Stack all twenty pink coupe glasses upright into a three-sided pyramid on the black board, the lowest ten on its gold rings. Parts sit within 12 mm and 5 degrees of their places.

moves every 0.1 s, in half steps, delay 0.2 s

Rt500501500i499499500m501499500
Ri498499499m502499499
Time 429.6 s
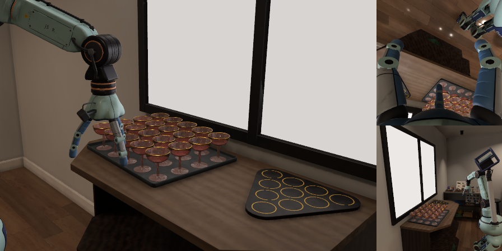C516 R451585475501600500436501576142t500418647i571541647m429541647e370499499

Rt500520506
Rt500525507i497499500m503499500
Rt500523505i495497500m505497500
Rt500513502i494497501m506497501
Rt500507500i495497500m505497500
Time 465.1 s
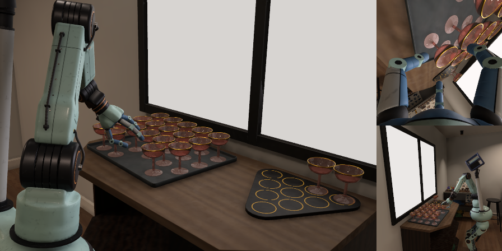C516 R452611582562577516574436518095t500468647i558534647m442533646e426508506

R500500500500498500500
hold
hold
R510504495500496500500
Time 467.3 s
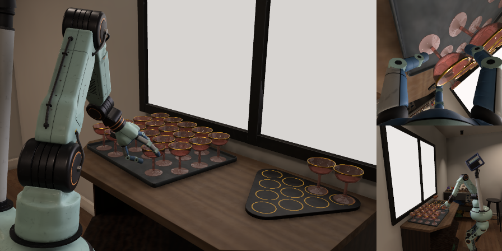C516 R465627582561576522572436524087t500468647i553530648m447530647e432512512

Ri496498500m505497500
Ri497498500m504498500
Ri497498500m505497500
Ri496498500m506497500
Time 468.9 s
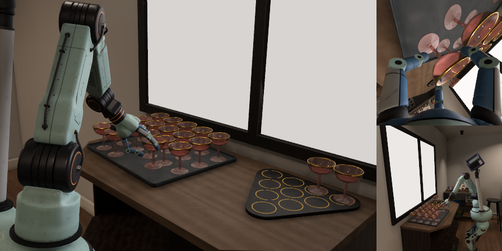C516 R468616578561576521573436523079t500468647i548527648m453526647e432507503

R578488446500512500500
R590496449498514499500
R598502458498512499500
R600504465501512498500
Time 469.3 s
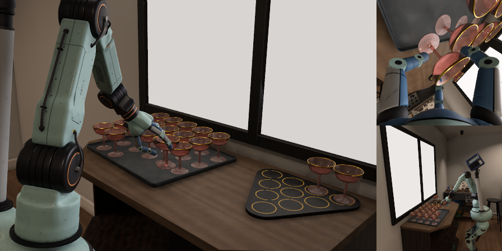C516 R484614566562577515575436517078t500468647i548527648m453526647e437504496

R603502470501512498500
R602500478500512500500
R604498487500512500500
R607498492499512498500
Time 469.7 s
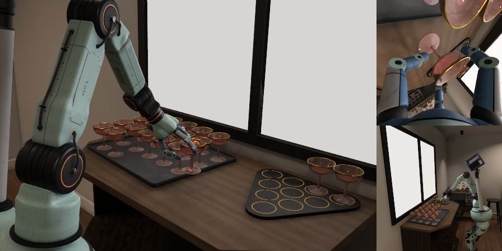C516 R510614559563577509577436509078t500468647i548527648m453526647e444505495

R609498497499510498500
R608496503501510498500
R607496504501510498500
R606498508501508498500
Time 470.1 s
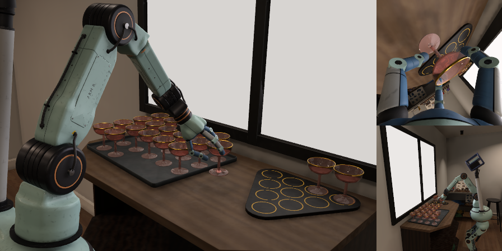C516 R534614558564577503577436503078t500468647i548527648m453526647e453510499

R607500511501508498500
R607502513501506498500
R607504513501506498500
R607506513501506498500
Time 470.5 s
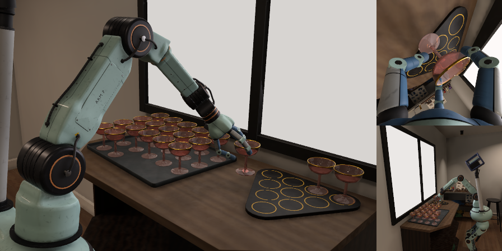C516 R555614559564577500577436499078t500468647i548527648m453526647e465519505

R604510514501504498500
R600512515501502498500
R586512513501502498500
R572510509
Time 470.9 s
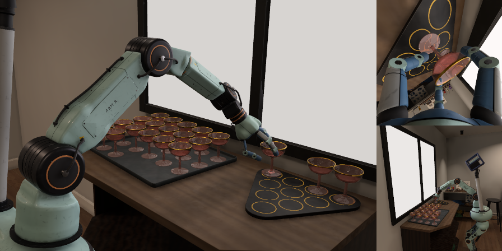C516 R577616561564577497577436496078t500468647i548527648m453526647e477534510

R552508507
R532508505
R516504503
R508502502
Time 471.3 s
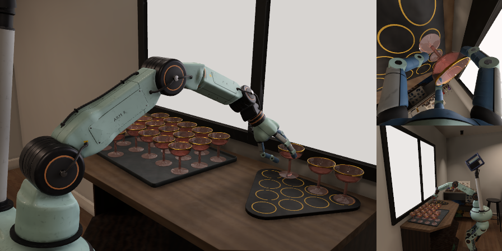C516 R590618562564577497577436496078t500468647i548527648m453526647e485544512

hold
hold
hold
R500498500
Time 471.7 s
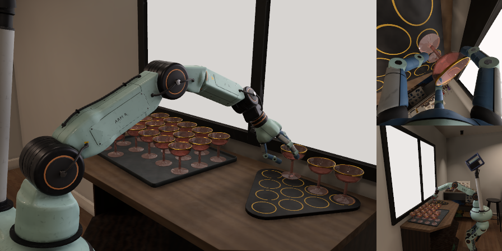C516 R591618563564576497576436496078t500468647i548527648m453526647e485546512

hold
R502504501
R506510500
R509516498
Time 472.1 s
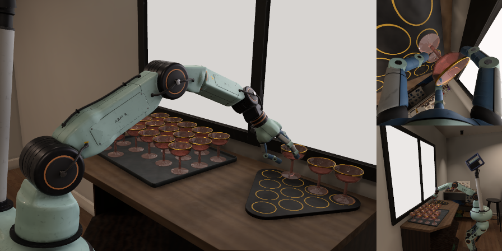C516 R591618563564576497576436496078t500468647i548527648m453526647e485546512

R511518499
R511520499
R508520500
R504512499
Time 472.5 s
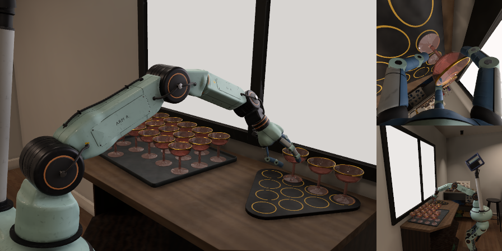C516 R593622563564577497576436496078t500468647i548527648m453526647e487549513

R502506501
R500502500
hold
hold
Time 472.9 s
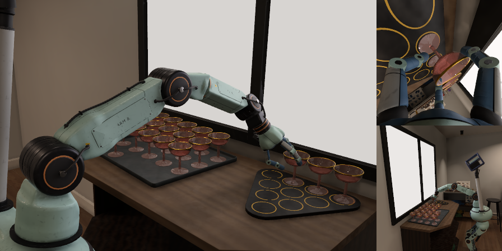C516 R594624563565576497576435496079t500468647i548527648m453526647e488551513

Ri506504500m494504500
hold
Ri506504499m494503499
Ri506503499m494503499
Ri505503499m494503499
